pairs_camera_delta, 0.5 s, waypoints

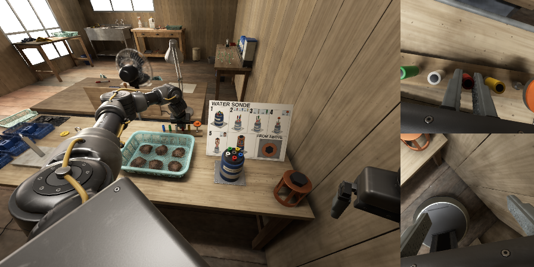R 302 156 238, 30 72 62, 78 19 -60, 110. L -110 -42 919, 2 45 89, 100 3 -3, 15. Head 40 41. Camera 633, 0 -76 -65

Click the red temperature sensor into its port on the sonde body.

R: position x=+0 y=+0 z=+0 | L: position x=+2 y=-27 z=-25 rotation rx=+0.0 ry=+0.4 rz=+0.4 grip=-15
